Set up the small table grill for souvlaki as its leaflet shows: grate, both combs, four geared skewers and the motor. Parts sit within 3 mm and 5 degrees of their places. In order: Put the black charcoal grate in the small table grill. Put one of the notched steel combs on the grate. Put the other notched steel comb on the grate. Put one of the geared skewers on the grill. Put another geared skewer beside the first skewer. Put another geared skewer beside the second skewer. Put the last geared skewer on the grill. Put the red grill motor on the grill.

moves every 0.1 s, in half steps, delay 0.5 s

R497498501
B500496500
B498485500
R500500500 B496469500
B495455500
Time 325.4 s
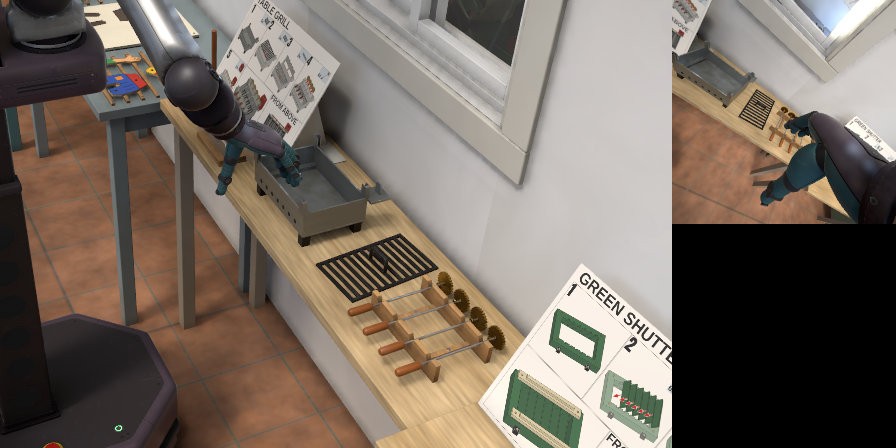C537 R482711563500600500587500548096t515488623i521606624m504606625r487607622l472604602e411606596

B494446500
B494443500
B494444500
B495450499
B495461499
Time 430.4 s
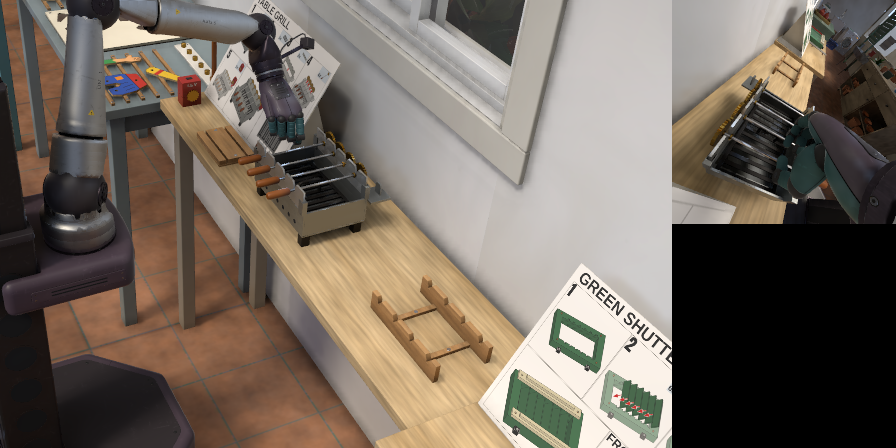C537 R495755670509600505545500411006t518532606i518562608m506544574r490540566l478539560e401678652

Rt501479517i500525517m498513534
Rt501466516i502533513m499543547
Rt500468508i506530504m501557536
Rt497478500i506517499m502542515
Rt497490497m501524501
hold
Rt499498499
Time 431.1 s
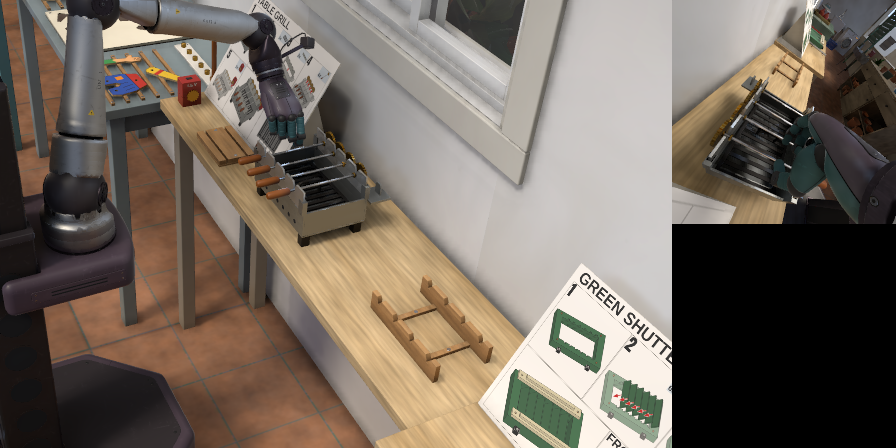C537 R495755670509600505545500411033t518517620i517582624m505549600r490540566l479539560e401678651

Rt499501501i500499501m500499500
R495498503500496500500t499518502i500488501m500488500
R491498510500488500500t500517501
R480500525500474500500t500513500i500489500m500488500
R467502544499456502500t500510499i500491499m500488500
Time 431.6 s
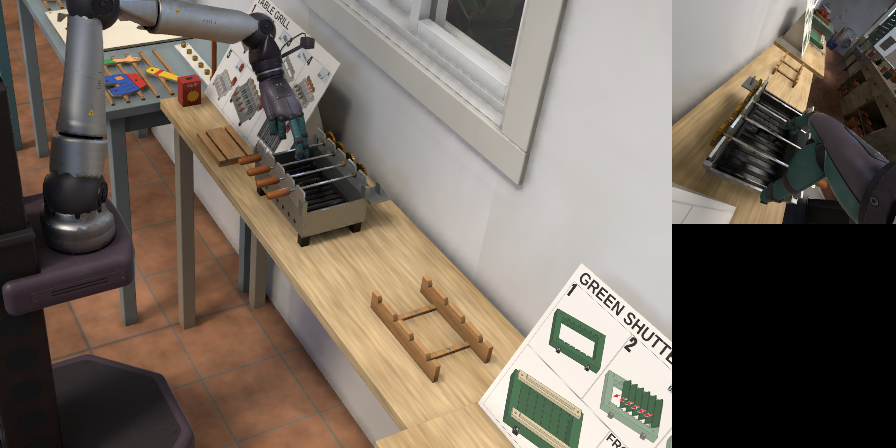C537 R495755670509600505545500411096t516489623i524604625m506605625r490540566l479539560e400678652

R455504561499440502500t500507500i500490500m500488500
R447504576497428501500t500508500i501500500m500499500
R442506584497422501500t500509500i500499500m500499500r500500497l500500498
R439508588497418501500t500501500i500499500m500498500r501500500l500500499
R438508590499416502500t500503500i499495500m500494500r500500499l500500499
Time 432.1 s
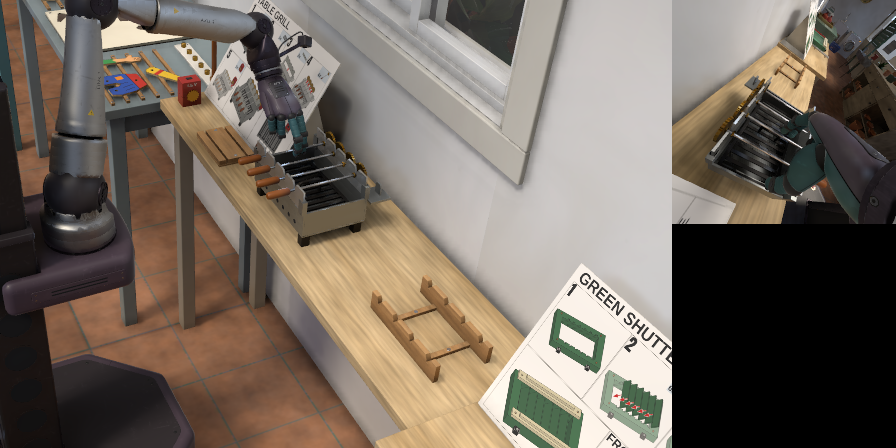C537 R494755672508600505551500414070t515506624i523590626m506591625r490540566l479539560e399677649

R436508589499416502500t500498500i500499500m500499500r500500502l500500501
R436508589499416502500t500497500i500498500m500499500
R436510589498416499500t500496500r500500501
R438510590498416499500
R438510590498414499500
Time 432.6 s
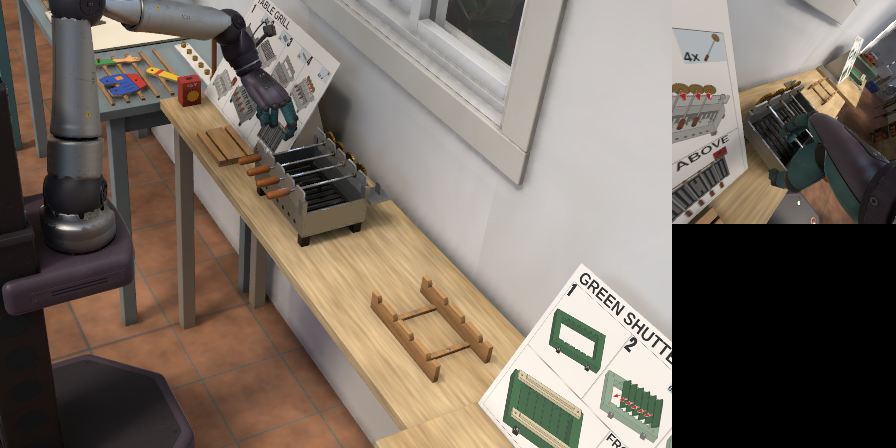C537 R484757687504600506585500447053t515516624i524584626m506583625r490540565l479539558e394673640

R438510590498416499500
R438510590500416500500
R436510589500416500500
R438510590500416500500
R438510590501416498500
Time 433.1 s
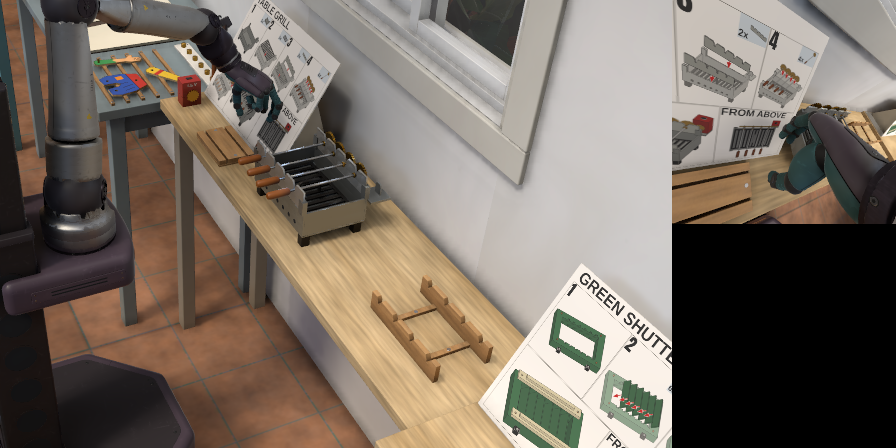C537 R472759705500600506600500500054t515513624i524581626m506581625r490540566l478539559e394672635

R438512590501416498500
R438512590501416498500
R438512590501416498500
R438512590500416500500
R438510590500416500500
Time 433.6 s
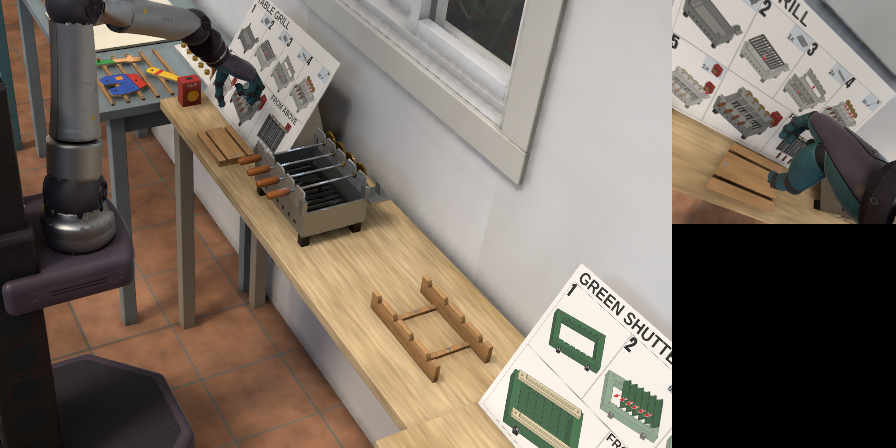C537 R460761722497600503585501553054t515513624i524581626m506581625r490540566l478539559e398672635

R438510590500416500500
R438510590503416499500
R438512591503416499500
R438512590502416501500
R439512588502418501500
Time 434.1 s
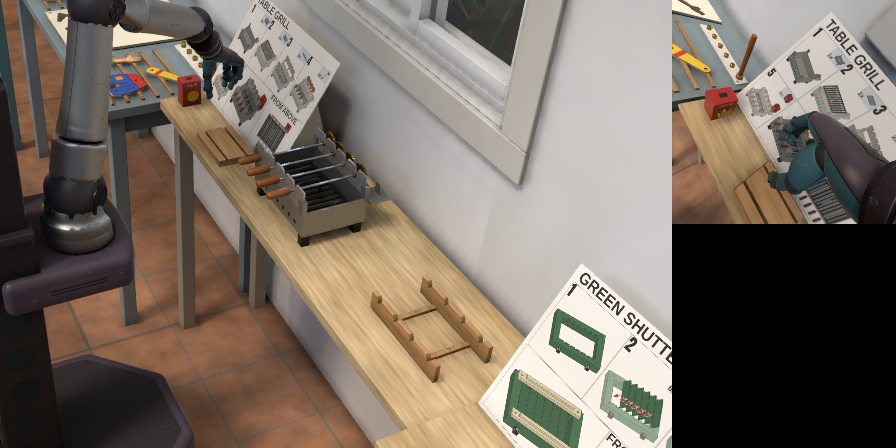C537 R448764740498600500544501590054t515513624i524581626m506581625r490540566l478539559e408675641

R443510581502422501500
R452508567502434501500
R463506549502450501500
R478504531502468501500
R487502515
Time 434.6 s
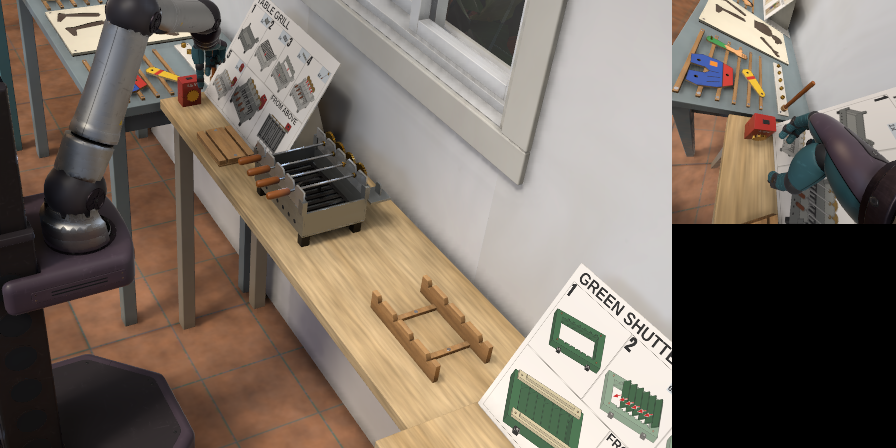C537 R436767757500600499490501599054t515513624i524581626m506581625r490540566l478539559e424684652

hold
hold
hold
R501498498
hold
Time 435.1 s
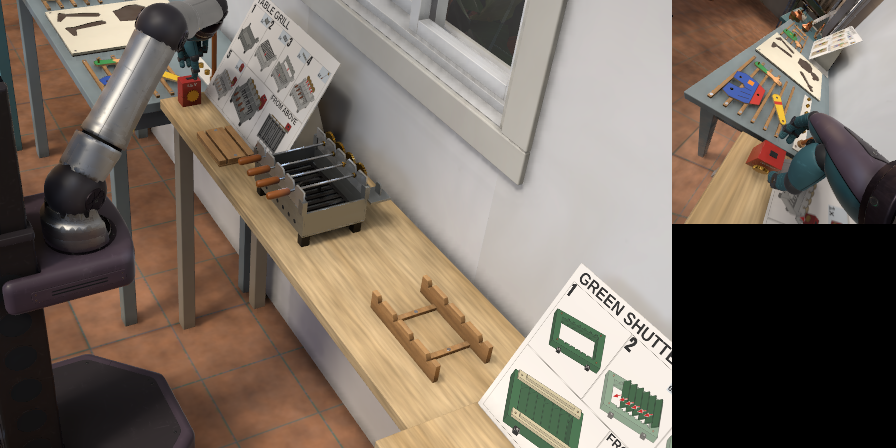C537 R429768769500600499454501589054t515513624i524581626m506581625r490540566l478539559e431694662

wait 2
R499506497
R499516497
R501530498
R501542498503502499500t500505500i500495500m500495500
R501542496
R501536498t500505500i500495500m500495500
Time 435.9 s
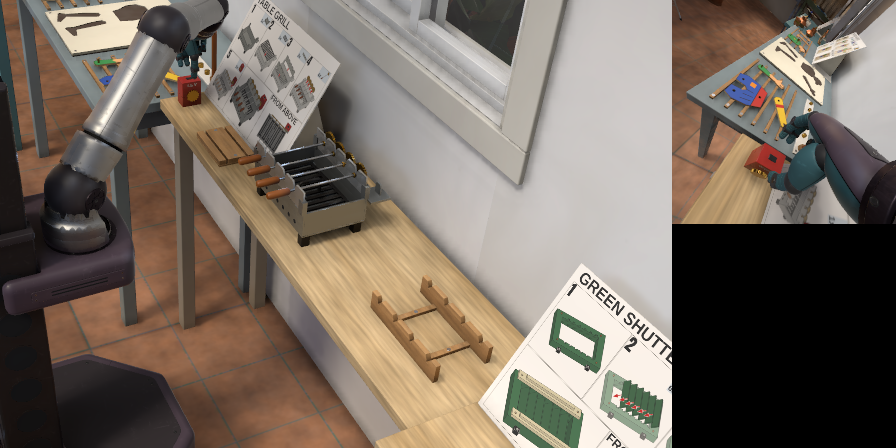C537 R428768769500600499453500588054t515513624i524581626m506581625r490540566l478539559e431695662

R499522497500500500500t500504500i500494500m500495500
Rt500504500i500494500m500495500
Rt500504500i500494500m501495500
Rt500504500i500494500m501495500
Rt500499500i500494500m500495500
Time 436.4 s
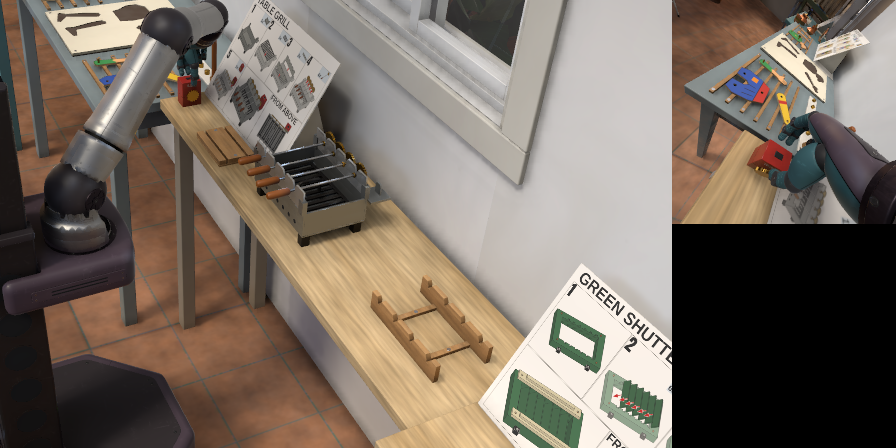C537 R429775769500600500453500588044t515517624i524576626m506576625r490540566l478539559e432696663

Rt500498500i500499500m500495500
Rt500505499i500497499m500498499
Rt501514498i499495499m500498499r500500498l501500498
R501496496t502520496i499492498m499495498r500500497
R501484496t502519496i499491497m499493497r500500497l501501497
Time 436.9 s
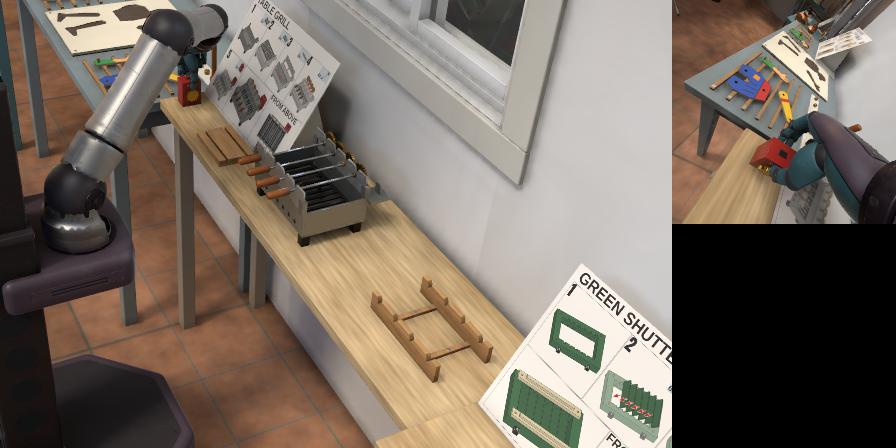C537 R428777769500600500453500588034t515520624i524568626m507569626r490540566l478539559e432697664

R502470492t502519496i499489497m500491497r500500497
R517442478502506501500r500500497l501500498
R536422459502514501500r500500497l500500498
R560410435502524501500r500500497l500500498
R577412415500530500500e478434418
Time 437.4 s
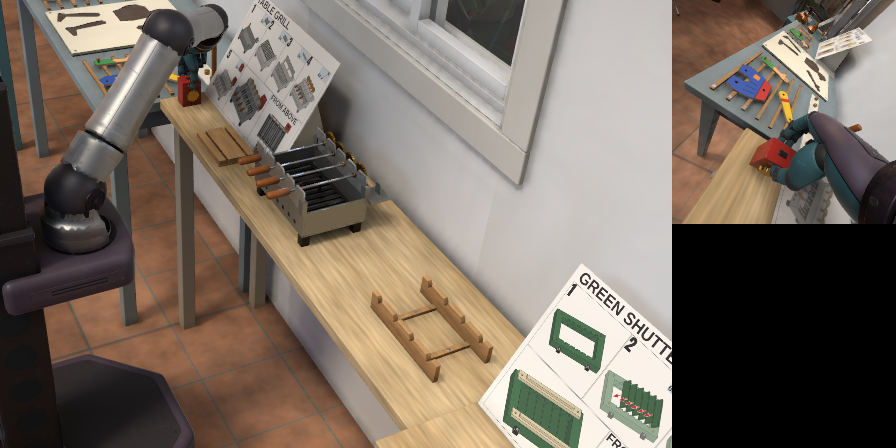C537 R429777769500600500453500588031t515522624i524568626m506568625r490540563l479539557e433697663

R589420402500536500500m499492497r500501497l500501498
R596428396498538499500
R599434393500540500500
R602440390498540499500r499501499l500501499
R603444388500540500500
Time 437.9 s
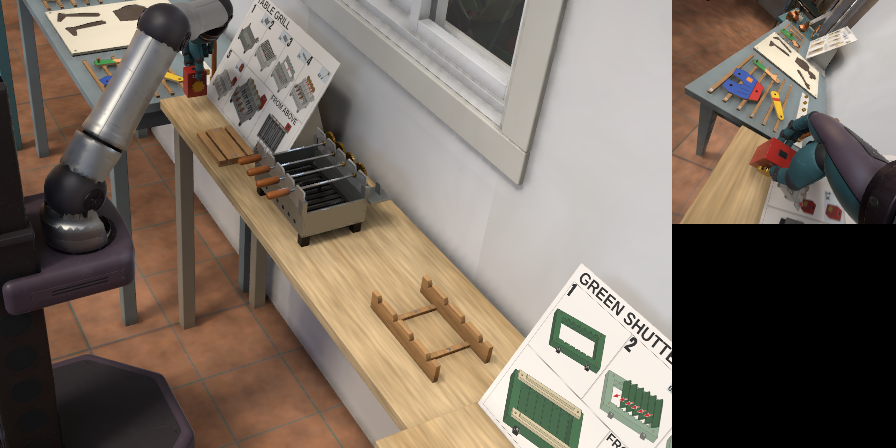C537 R436764762500600501462499592031t515521624i524567626m507568625r490540559l479540554e431689654

R605450386500540500500
R605452386500540500500r500501499
R605456386500540500500
R606458384498542499500
R606460384498542499500
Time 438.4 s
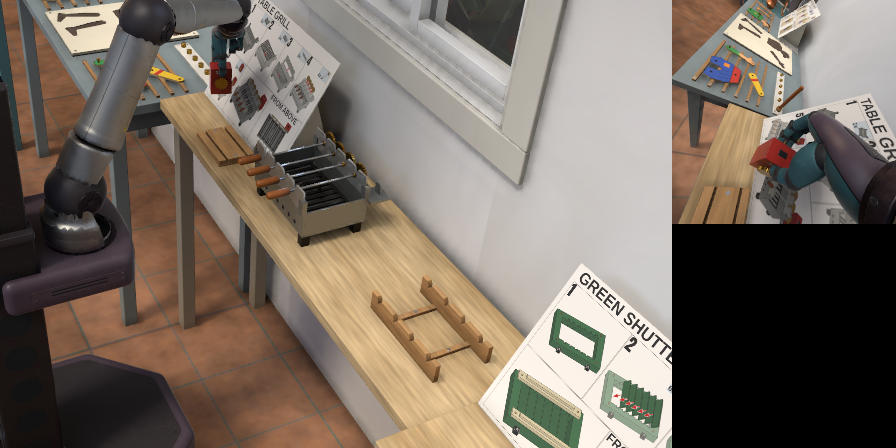C537 R455752742500600500487500599031t515521624i524567626m506568625r490542557l478541552e425678637

R608462385498542499500
R608462385500542500500
R606466384500542500500
R606466382500542500500
R606470382500542500500
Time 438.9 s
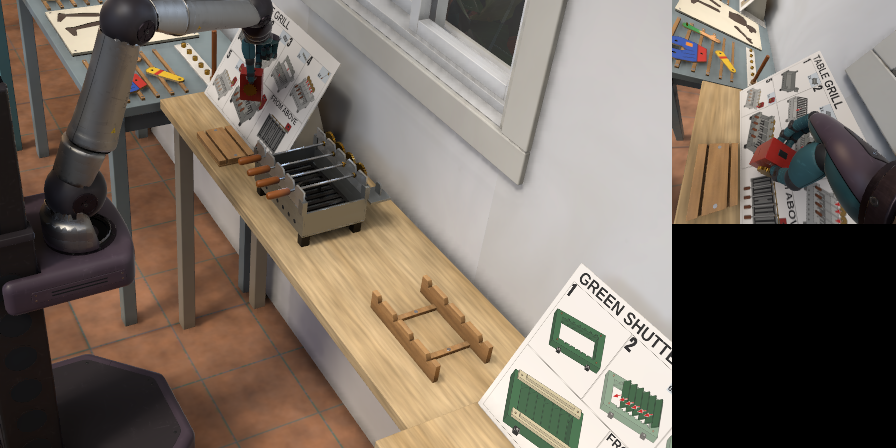C537 R475744721500600500514500599031t515521624i524567626m506568625r490542556l478542551e420673626

R608472383500542500500
R608474383500542500500
R608476383500542500500
R608478383500542500500
R609482381498542499500
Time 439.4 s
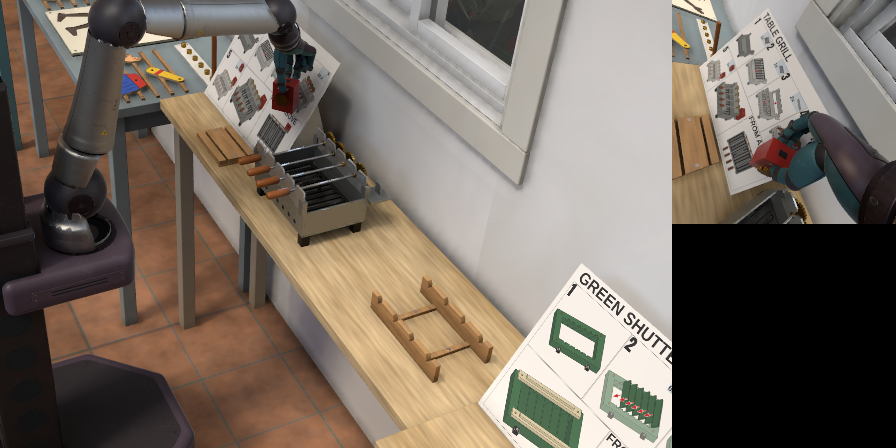C537 R495738699500600500540500592031t515521624i524567626m506568625r490542556l478542551e417672621

R609486381498542499500
R609490381498542499500
R609498381500544500500
R608506385500542500500
R596520396501538498500
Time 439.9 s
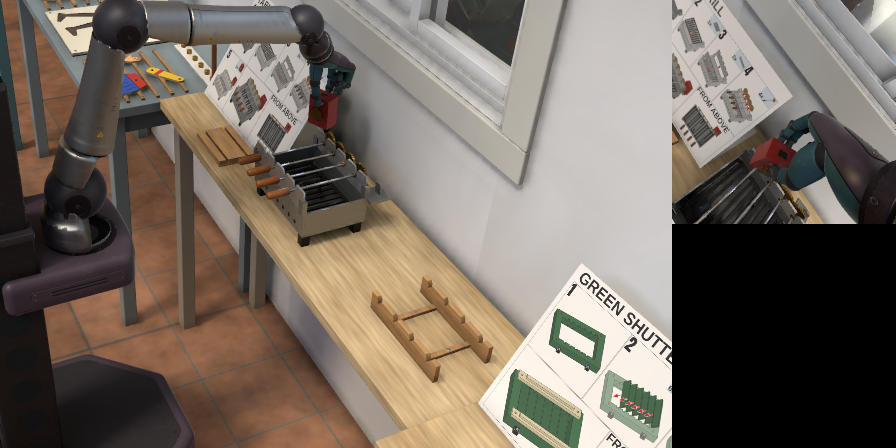C537 R516734677500600501564500577031t515521624i524567626m506568625r490542556l478542551e421673619

R580536412501532498500
R555550440499522497500
R530558465
R512558483498506499500
R502550494
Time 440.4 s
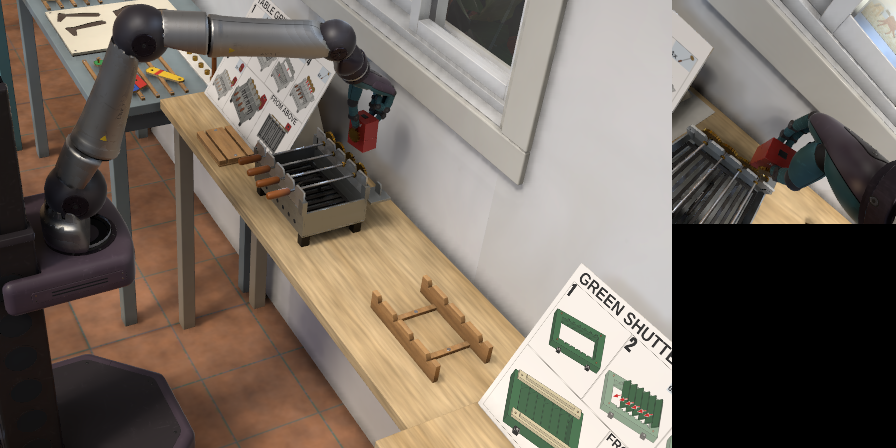C537 R537734656499600500582500557031t515521624i524567626m506568625r490542556l478542551e430676618

R499534497
hold
hold
hold
hold
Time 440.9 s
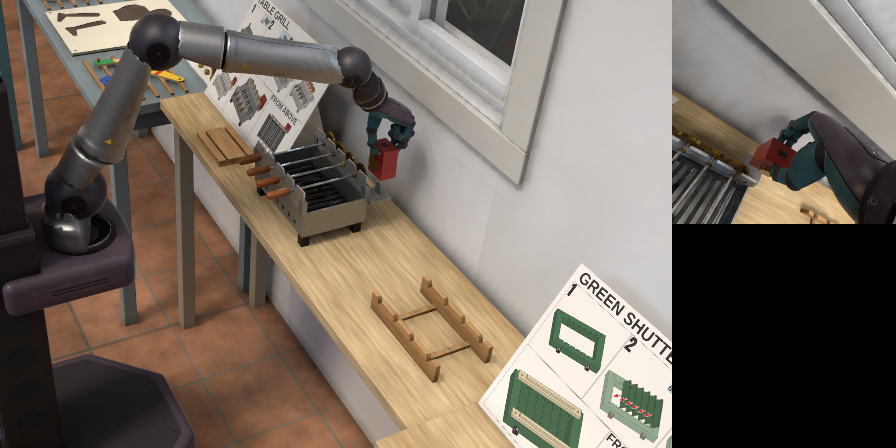C537 R544745648500600500588500548031t515521624i524567626m506568625r490542556l478542551e435679618

hold
hold
hold
hold
R497496501
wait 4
R496498499
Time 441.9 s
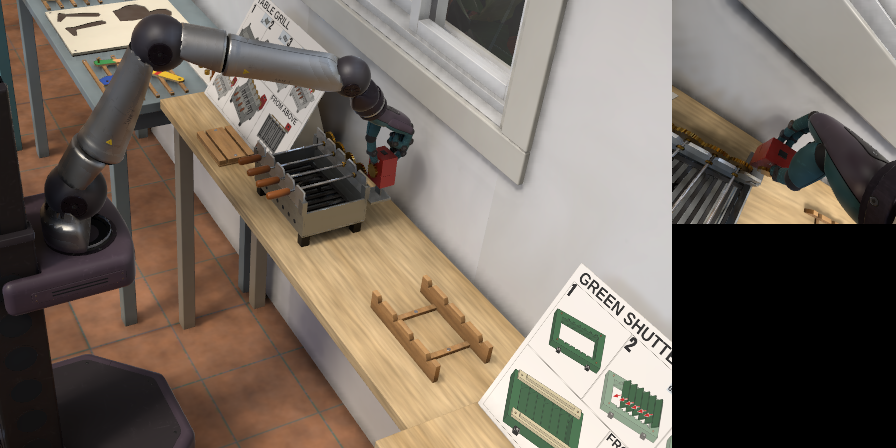C537 R544747648500600500588500548031t515521624i524567626m506568625r490542556l478542551e436679618

R493502496501502498500
R493506496
R493510496
R496512499
R498512499
R498514499
R498514499
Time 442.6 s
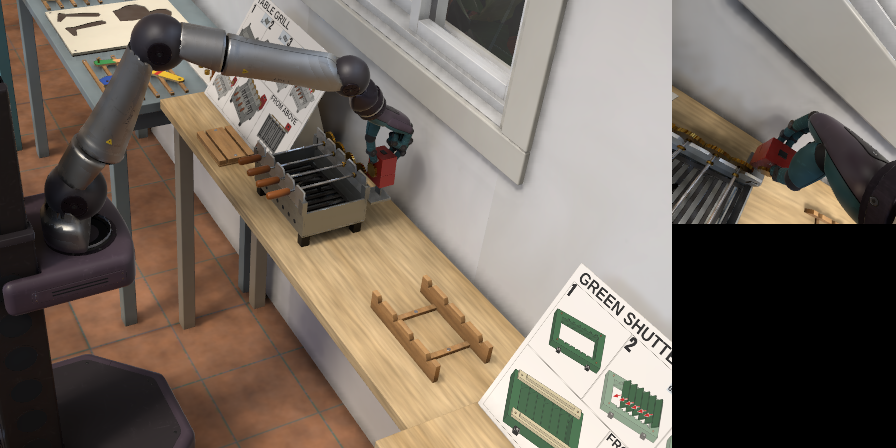C537 R543747648500600500588500548031t515521624i524567626m506568625r490542556l478542551e435679618

R498514499
R498514499
R498514499
R498514499
R498514499
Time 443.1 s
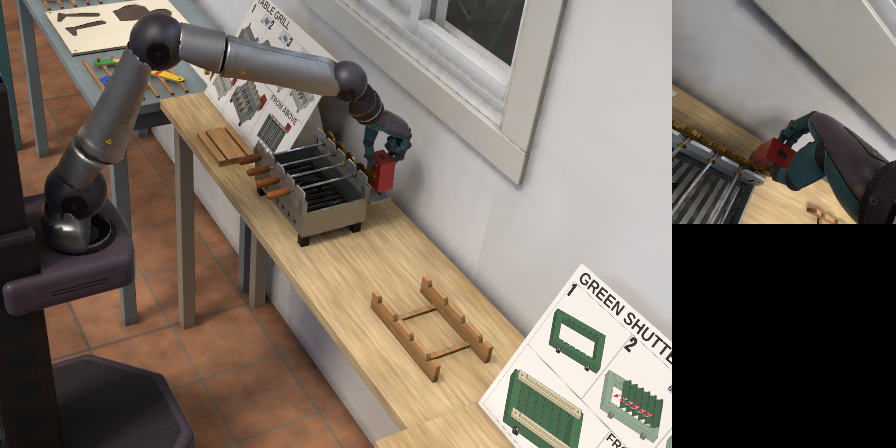C537 R543750648501600500588500548031t515521624i524567626m506568625r490542556l478542551e435679618

R498514499
R498510499
hold
hold
Rt502518496i498490498m500493498
